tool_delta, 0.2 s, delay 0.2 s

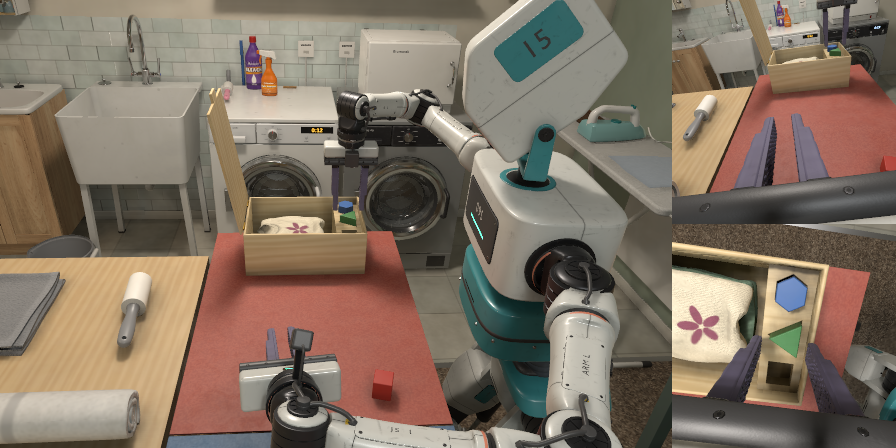R 52 624 1185, 0 100 -1, 100 0 6, 55. L -67 569 624, -17 31 94, 98 0 18, 20. Base. Camera 773, 2 50 87, 100 -3 0

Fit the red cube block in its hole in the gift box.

R474502487501497503500 L500500500
